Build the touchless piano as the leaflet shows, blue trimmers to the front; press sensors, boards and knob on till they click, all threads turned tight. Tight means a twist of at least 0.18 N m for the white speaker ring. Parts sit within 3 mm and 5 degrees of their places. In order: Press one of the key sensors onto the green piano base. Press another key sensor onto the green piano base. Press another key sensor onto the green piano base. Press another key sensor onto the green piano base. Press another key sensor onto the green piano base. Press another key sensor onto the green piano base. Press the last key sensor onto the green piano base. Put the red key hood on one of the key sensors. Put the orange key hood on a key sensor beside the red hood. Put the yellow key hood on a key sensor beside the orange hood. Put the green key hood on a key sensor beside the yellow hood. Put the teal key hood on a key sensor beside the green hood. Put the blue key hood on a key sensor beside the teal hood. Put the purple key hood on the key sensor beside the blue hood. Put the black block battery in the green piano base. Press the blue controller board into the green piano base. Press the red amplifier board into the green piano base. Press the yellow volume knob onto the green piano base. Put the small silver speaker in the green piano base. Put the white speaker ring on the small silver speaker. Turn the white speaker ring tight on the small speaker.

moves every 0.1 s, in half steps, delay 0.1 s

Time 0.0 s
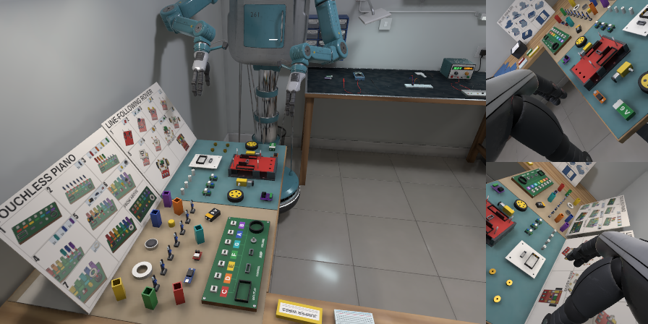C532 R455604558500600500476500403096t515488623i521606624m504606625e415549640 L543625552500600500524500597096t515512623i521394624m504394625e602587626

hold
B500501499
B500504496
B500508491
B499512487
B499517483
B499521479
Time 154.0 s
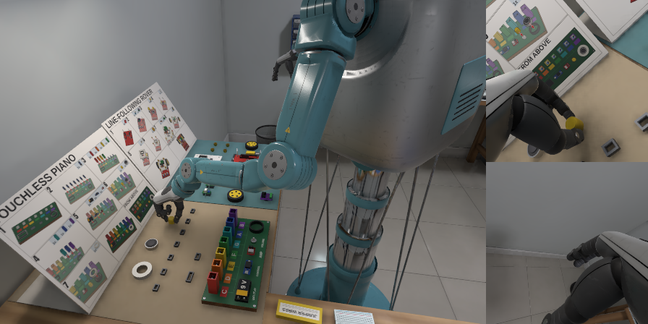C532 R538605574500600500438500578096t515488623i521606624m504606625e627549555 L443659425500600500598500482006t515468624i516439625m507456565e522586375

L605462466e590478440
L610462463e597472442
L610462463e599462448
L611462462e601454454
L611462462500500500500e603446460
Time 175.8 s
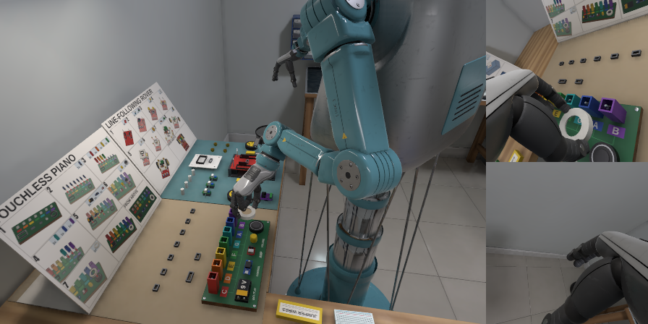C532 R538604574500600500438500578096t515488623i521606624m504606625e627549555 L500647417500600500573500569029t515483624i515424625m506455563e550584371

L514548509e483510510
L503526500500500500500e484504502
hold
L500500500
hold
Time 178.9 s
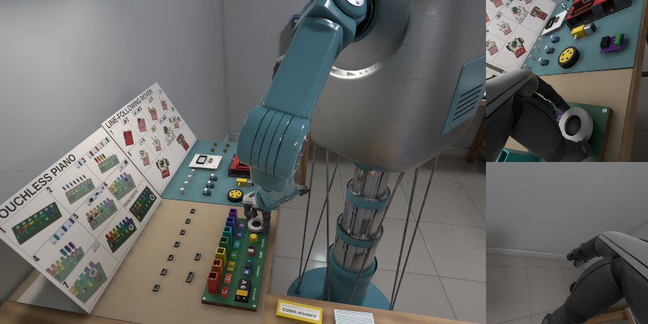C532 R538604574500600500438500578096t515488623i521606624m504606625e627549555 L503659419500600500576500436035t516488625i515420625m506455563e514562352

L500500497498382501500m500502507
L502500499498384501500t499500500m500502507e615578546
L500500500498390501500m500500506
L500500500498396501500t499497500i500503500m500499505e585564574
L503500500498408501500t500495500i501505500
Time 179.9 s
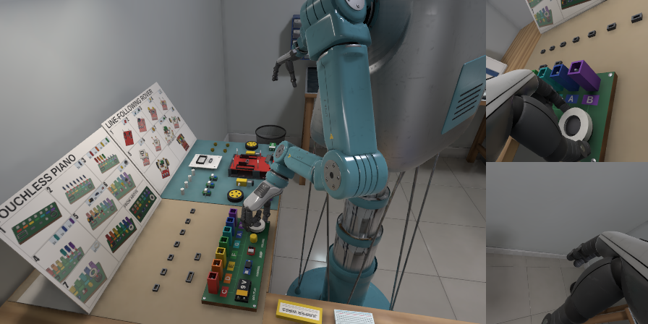C532 R538604574500600500438500578096t515488623i521606624m504606625e627549555 L503660418500600500588500547030t515485625i515423626m506456574e541580364

L498500501500606500500t500488498m500500497
L500500503500614500500i501511498m500500497
L501500502502618499500i501510499m500500497e381420462
L501500502502618499500t499489499i501509499m500500497
L500500500500612497500t499490499i501509499m500500497
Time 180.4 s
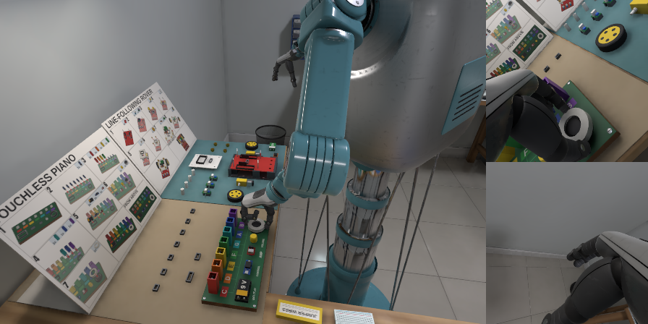C532 R538604574500600500438500578096t515488623i521606624m504606625e627549555 L503660419500600500588500452029t516484624i515424625m506456569e514562352

L500498500500604497500t499493499i501506499
L500498500500594500500t500498500i500502500m500500501
L502500499500578500500t500501500i500499500e448472517
L500500497499546498500t500501500i500499500
L499500498t500502500i500499500
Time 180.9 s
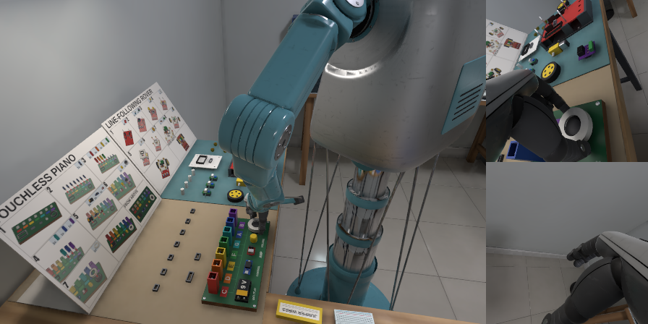C532 R538604574500600500438500578096t515488623i521606624m504606625e627549555 L503660419499600500524500403031t516485624i514422626m506456568e498552355

Lt500503500i500499500
L500500500502500499500t500503500i500498500
L500500500
hold
L498500501500496500500i501499500m500500503
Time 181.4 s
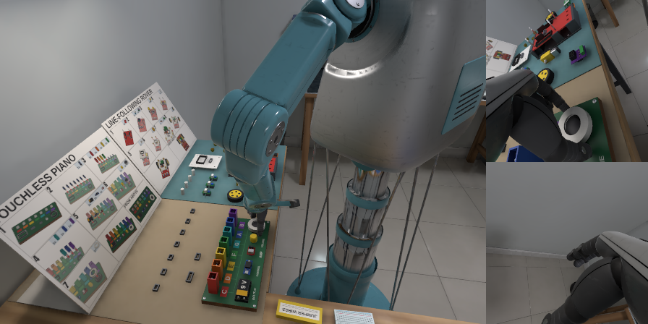C532 R538604574500600500438500578096t515488623i521606624m504606625e627549555 L504660419500600500521500402035t515488624i514420626m506456568e498552355

L500500503500470500500m500500504
L501500502500440500500m500500504
L500500500500418500500t500499500m500500503
L500500500500404503500e570544487
L500500500498394501500
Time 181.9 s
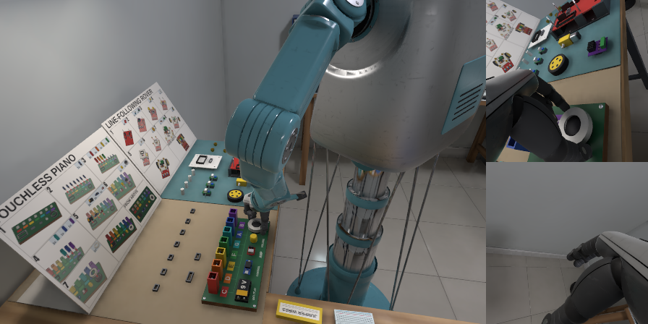C532 R538604574500600500438500578096t515488623i521606624m504606625e627549555 L503660419501600500563500422035t515488624i515419626m506456573e509559352

L497500500500386500500m500500501
L499500498500382500500e618574524
L502500499498384501500
L501498502498390501500e602574563
L500500500498396501500t500497500i500503500
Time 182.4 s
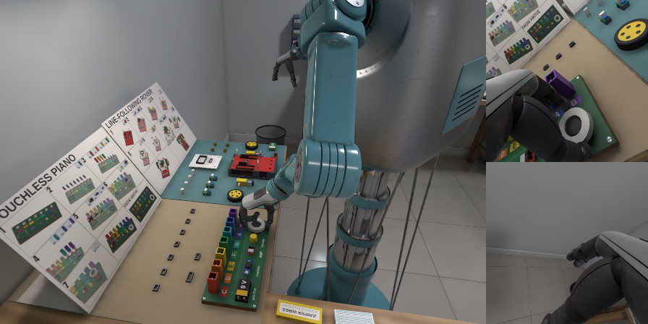C532 R538604574500600500438500578096t515488623i521606624m504606625e627549555 L503660418501600501599499514035t515488624i515419626m506456574e537577360

L500500500498408501500t500495500i500505500
L500500500498428501500i500505500e545540564
L498500501498484501500t500499500i500501500
L497500502498544501500t501495499i501505499m500500499
L497500500498582501500t501490499i501510499m500500497e444456435
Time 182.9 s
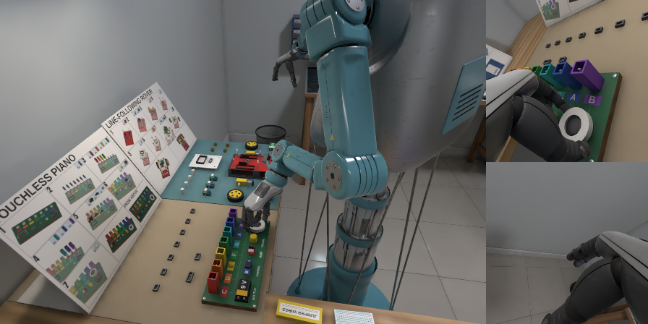C532 R538605574500600500438500578096t515488623i521606624m504606625e627550555 L503660418500600500580500560031t515485624i515422626m506456574e545583368

L500500500500596500500t500488498i501510498
L500500500502608499500t499487498i501511498m500500497e404430432
L500500500502616499500m500500497
L500500500502618499500m500500497e381422462
L500500500502618499500t499489499i501510499m500500497
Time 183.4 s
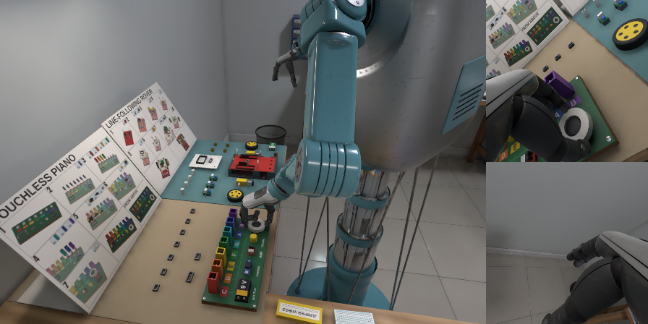C532 R538604574500600500438500578096t515488623i521606624m504606625e627549555 L503660419500600500596500471028t516484624i515425625m506456569e520565353

L500500500500614500500m500500497
L500500500500606500500t499492499i501507499
L500500500502592499500t499497500i500503500m500500501
L499500498500572497500t500501500i500500499m500500502
L499500498499516498500t500501500i500499500e480490507
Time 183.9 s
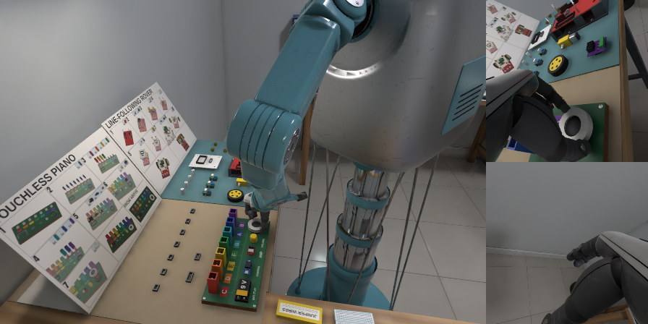C532 R538604574500600500438500578096t515488623i521606624m504606625e627550555 L503660419500600500535500406029t516484624i515424625m506456567e501553354

L500500500500460500500t500502500i500499500
L501500502500422500500t500503500i500498500
L500500500500404500500i500498500e572544489
L499500498500392500500i500497500m500500501
L500500500500386500500t499500500m500500504e606568508
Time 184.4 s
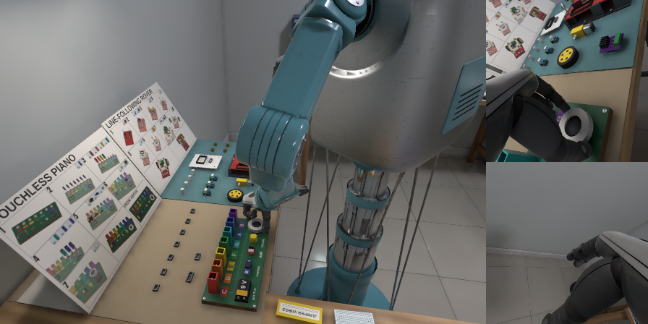C532 R538604574500600500438500578096t515488623i521606624m504606625e627549555 L503660419501600500576500435034t516488624i515421625m506456568e514562352

L502500499498382501500t499500500m500500504
L500500500498384501500m500500504e614578545
L500500500498388501500
L500500500498396501500t500497500i500503500m500500502e587566572
L500500500498408501500t500495500i500505500
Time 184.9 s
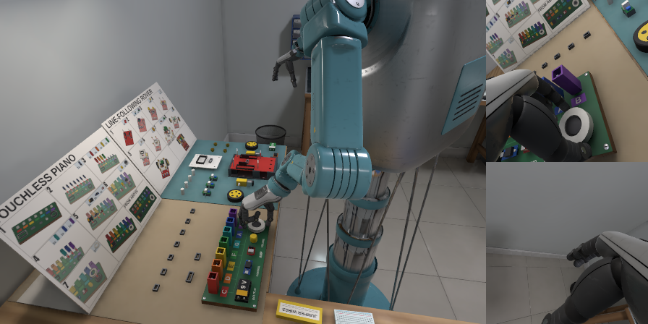C532 R538604574500600500438500578096t515488623i521606624m504606625e627550555 L503660418501600500594499533035t515488624i515419625m506456574e541580364

L500500500498430501500i500505500
L501500502498484501500t500499500i500501500
L498500501500542500500t501495500i501504500m500500499e470478463
L497500500500580500500t501491499i501509499m500500497
L498500501500598500500t500489498i501511498e422442426
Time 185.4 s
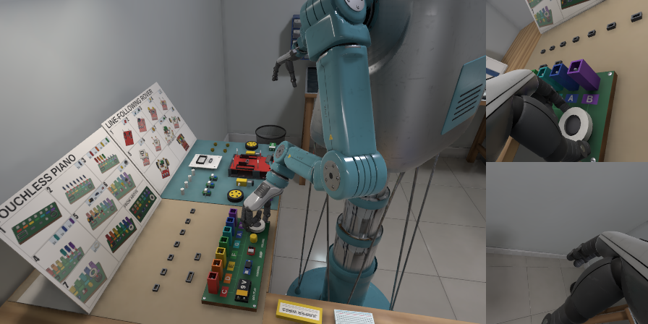C532 R538604574500600500438500578096t515488623i521606624m504606625e627550555 L503660418501600500588500548030t516485625i515424625m506456574e541580364

L500500500501608502500i501509499m500500497
L500500500502614499500t499487498i501510499m500500497e391424444
L501500502502618499500t499488499m500500497
L500500500502618499500t499489499i501510499m500500497e382426483
L500500500500614500500t500490499i501508499m500500497
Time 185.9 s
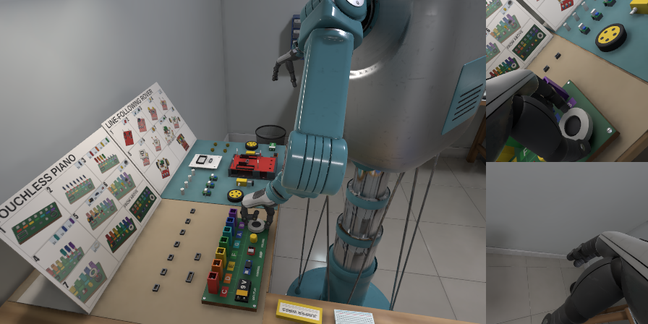C532 R538604574500600500438500578096t515488623i521606624m504606625e627550555 L503660419500600500588500452028t516484624i515424625m506456569e514562352

L500500500499606498500t500493499i501506499
L500500500499592498500t500498500i500502500m500500501
L500500500500572497500t500501500i499500500m500500502
L500500500502516499500t500502500i500499500
L499500498500458500500t499502500i500499500e521512494
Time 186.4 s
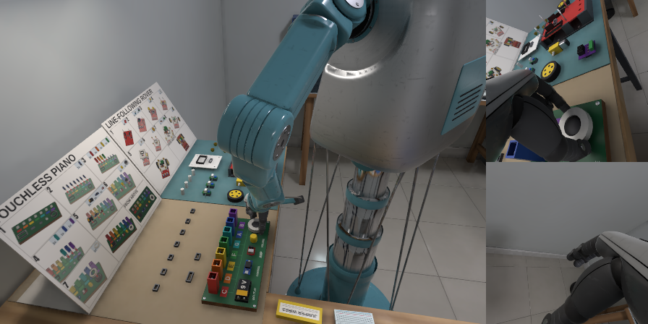C532 R538605574500600500438500578096t515488623i521606624m504606625e627550555 L503660419500600500527500404030t517485625i515423626m506456568e500553354

L500500500500420500500t499502500i500498500
L498500501500404500500t499503500i500497500
L500500500500394500500t500502500e591558494
L500500500500386500500i500498500m500500503
L500500500500382500500m500500504e615574526
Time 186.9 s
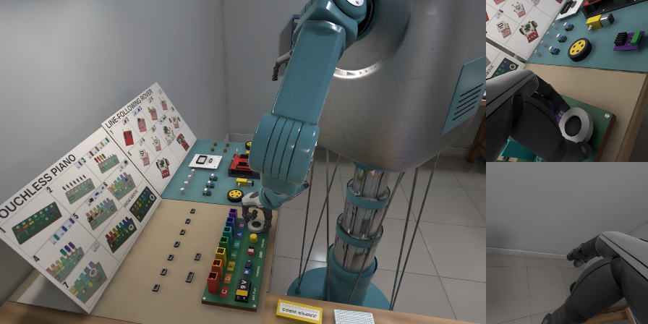C532 R538605574500600500438500578096t515488623i521606624m504606625e627550555 L503660419501600500588499452035t515488625i515420626m506456569e520566352

L500500497498382501500m500500504
L502500499498388501500m500500503e602572563
L500500500498396501500t499497500i500503500
L500500500498410501500t499495500i500505500
L501500502498424501500t500495500i500505500
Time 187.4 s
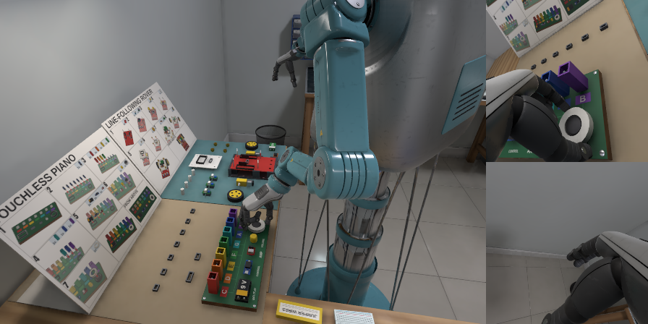C532 R538604574500600500438500578096t515488623i521606624m504606625e627549555 L503660418501600501587499549034t515487625i515421626m506456574e544582368

L501500502498454501500t501500500i500501500e524526542
Lt501496499i501504499m500500499
L499500498500498500500t501492499i501509499m500500497
Lt501489498i501511498
L500500500t501490499m500500497
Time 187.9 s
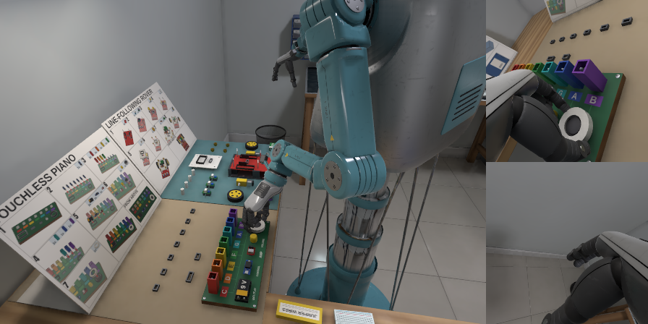C532 R538604574500600500438500578096t515488623i521606624m504606625e627549555 L503660418500600500571499571029t515484624i515424625m506456572e547586373

L500500500500506500500t501488498i501512498m500500497
L498500501500530500500i501511499m500500497
L498500501500558500500t501489499m500500497
L498500501500582500500t500490499i501510499m500500497e441454432
L498500501500598500500t500491499i501509498m500500497
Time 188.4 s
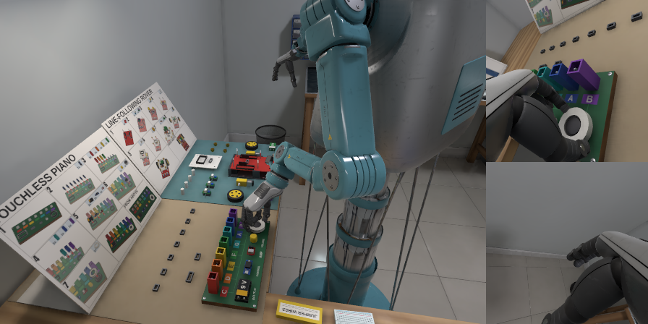C532 R538604574500600500438500578096t515488623i521606624m504606625e627549555 L503660418500600500588500548028t516484624i515425626m507456567e541580364

L498500501500608500500t500492499i501507499m500500497
L500500500502614499500t500493499i501505499m500499498e391426444
L501500502502616499500t500493499
L501500502502616499500
L500500500502612499500t500492499i501508499e396434501
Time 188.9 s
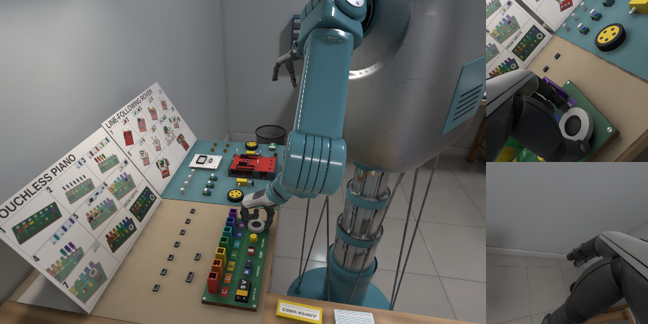C532 R538605574500600500438500578096t515488623i521606624m504606625e627550555 L503660419500600500587500451029t516484624i515424625m507455564e514562352

L500500500499604498500t500493499i501506499
L500500500499590498500t500498500i500502500
L500500500500570497500t500501500i500499500
L502498499502514499500t500502500i500499500
L500500500500458500500t500502500i500498500
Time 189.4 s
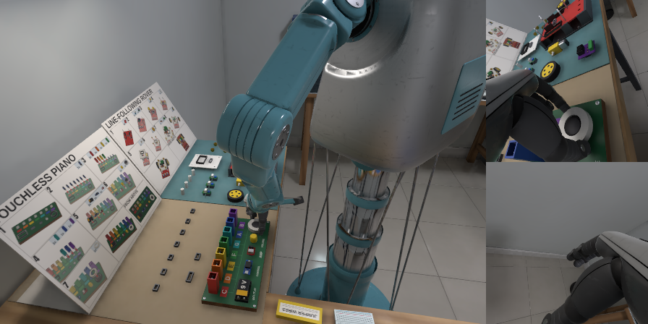C532 R538605574500600500438500578096t515488623i521606624m504606625e627549555 L503660419500600500527500404031t516485624i515423625m507455564e500553354

L501500502500420500500t500503500i500498500e549532488
L498500501500402500500i500498500
L497500500500392500500i500498500m500501502
L500500497500386500500i500498500m500501505e606566508
L502500499498382501500m500500506
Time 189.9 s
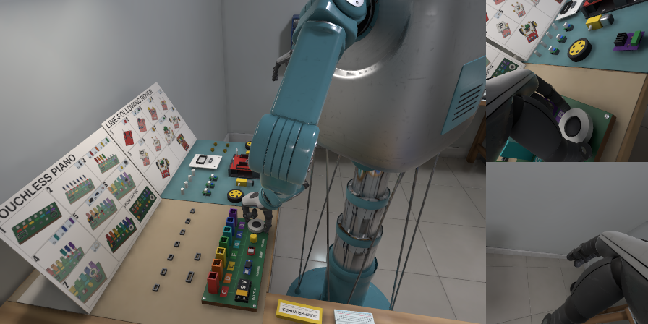C532 R538604574500600500438500578096t515488623i521606624m504606625e627549555 L503660419501600500588499452035t516488624i515420625m507456565e520565353

L500500500498382501500m500500506e612578546
L502500499498388501500m500500505
L500500500498396501500t500497500i500503500m500501504
L502500499498408501500t500495500i500505500e566554575
L502500499498428501500i500505500
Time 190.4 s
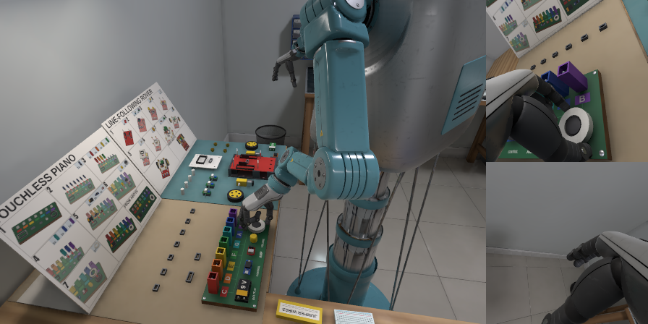C532 R538604574500600500438500578096t515488623i521606624m504606625e627549555 L503660418501600501588499548033t516487624i515421625m507457574e544583368

L500500500498484501500t500499500i500501500
L498500501500542500500t500493499i500506499m500500499
L498500501500580500500t500486498i501513498m500500497e442456433
L500502500500596500500t500482497i502517497
L500500500500608500500t500484498i502515498m500500497
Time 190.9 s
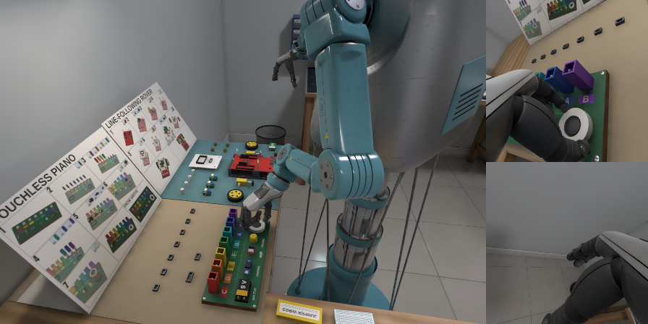C532 R538604574500600500438500578096t515488623i521606624m504606625e627549555 L503660419500600500595500532028t516484624i515424625m507457572e537577360

L500500500500616500500m500500497e388424444
L500500500500618500500t500485498i501513498m500500497
L500500500502618499500t500488498i501511498m500500497
L500500500500614497500t499490499i501508499m500500497
L500500500499606498500t499493499i500506499e408446511
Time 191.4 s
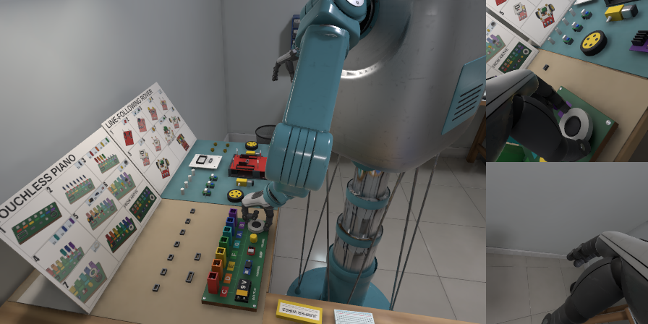C532 R538604574500600500438500578096t515488623i521606624m504606625e627549555 L503660419500600500576500435028t516484624i515425625m507457567e509559352

L500500500500592500500t500498500i500502500m500500501
L500500497502572499500t500501500i500499500m500500502
L500500497499516498500t500501500
L499500498499458498500t499502500i500499500
L501500502502422499500t499502500i500499500e547530490
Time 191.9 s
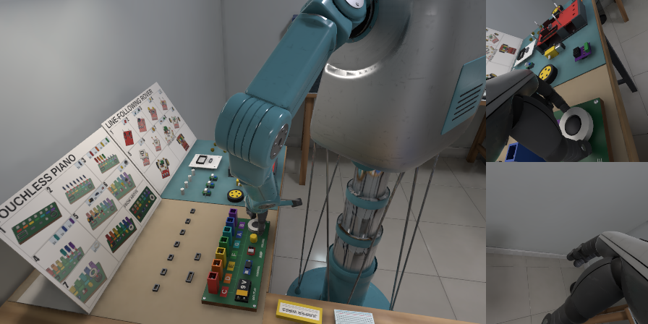C532 R538605574500600500438500578096t515488623i521606624m504606625e627549555 L503660419500600500536500407031t516485624i515423625m507457568e502555354

L500500500500404500500t500503500i500497500
L497500500498392501500
L499500498498386501500t500501500i500498500m500500502
L502500499501384502500m500500504e614574525
L502500499500384503500i500499500m500500504
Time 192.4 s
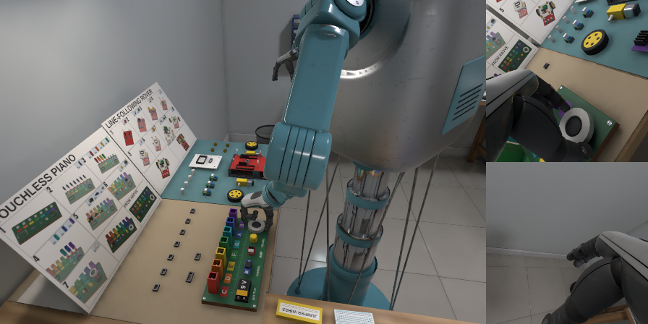C532 R538604574500600500438500578096t515488623i521606624m504606625e627549555 L503660418501600500596499473035t516488624i515420625m507457569e526569354

L500500500498390501500m500500504
L501500502500396500500t499497500i500503500e584566572
L501500502500408500500t499495500i500505500
L500500500498424501500i500505500
L500500500497454500500t500496500i500505500
